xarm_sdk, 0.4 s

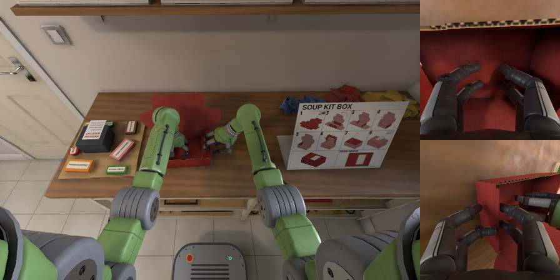R 537 -8 62, 2 52 -85, -3 85 52, 26, tips 19 -20 146, 18 21 146, -18 22 147, -18 4 127. L 545 149 19, 8 -1 -100, -1 100 -1, 30, tips 18 22 146, 18 -24 146, -18 -21 147, -18 21 147. Base. Head 0 55. Camera 97 -5 746, 58 0 -82, 0 -100 0
right.set_servo_cartesian([536.9, -8.1, 62.2, 148.5, 2.0, -179.3])
right.set_gripper_position(173)
right.move_thumb(18.6, -20.3, 145.7)
right.move_index(18.4, 21.4, 146.0)
right.move_middle(-18.4, 22.4, 146.6)
right.move_ring(-18.4, 3.7, 127.0)
left.set_servo_cartesian([545.4, 149.0, 18.7, -179.6, 4.6, -179.3])
left.set_gripper_position(203)
left.move_thumb(18.5, 21.6, 146.0)
left.move_index(18.4, -24.5, 146.2)
left.move_middle(-18.4, -20.7, 146.7)
left.move_ring(-18.4, 20.9, 146.5)
base.move(0.0, 0.0, 0.0)
head.move(0.0, 55.0)

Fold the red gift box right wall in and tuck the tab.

right.set_servo_cartesian([537.9, -6.1, 57.1, 148.8, 1.4, -179.5])
right.set_gripper_position(164)
right.move_thumb(18.6, -20.0, 146.9)
right.move_index(18.4, 20.1, 147.4)
right.move_middle(-18.4, 19.2, 147.0)
right.move_ring(-18.4, -38.8, 150.8)
left.set_servo_cartesian([548.8, 150.9, 16.4, -179.6, 4.3, -179.1])
left.set_gripper_position(219)
left.move_thumb(18.3, 20.7, 146.3)
left.move_index(18.4, -26.5, 149.1)
left.move_middle(-18.4, -20.7, 146.6)
left.move_ring(-18.4, 21.0, 146.6)
base.move(-0.4, -0.1, 0.1)
